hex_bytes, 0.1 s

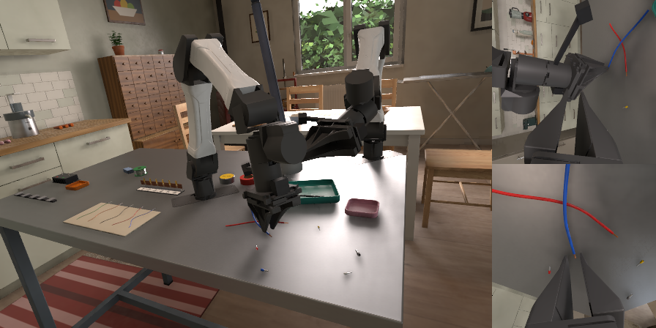R 9 324 565, 8 98 -15, 89 0 46, 17. L 101 195 632, -74 39 -55, 33 92 20, 17. Camera 346, -3 30 95, 99 11 0

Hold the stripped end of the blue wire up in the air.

800800800800800800C508017FB7FF800800800C67
